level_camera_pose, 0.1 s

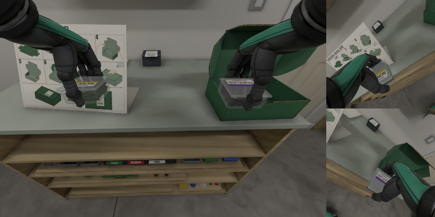R 162 142 224, 0 100 0, 2 0 100, 66, tips 15 5 125, 21 87 125, 4 87 125, -12 86 121, -28 85 109. L -160 138 232, 0 100 1, 0 1 -100, 67, tips 15 -4 125, 21 -86 126, 4 -86 125, -12 -86 121, -28 -85 109. Base. Head 0 24. Camera 1176, 0 65 76, 100 0 0
R541535306500600500502500600066t500500500i500500500m500500500r500500500l500500500 L460534308500600501500501400067t500500500i500500500m500500500r500500500l500500500 B500500500 E500500

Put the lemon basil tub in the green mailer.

R540535306501600500502500600051t500515500i500492500m500496499r500498500 L460534308500600501500501400052t499487500i500506500m500503500r500503500l501501500 B504441505
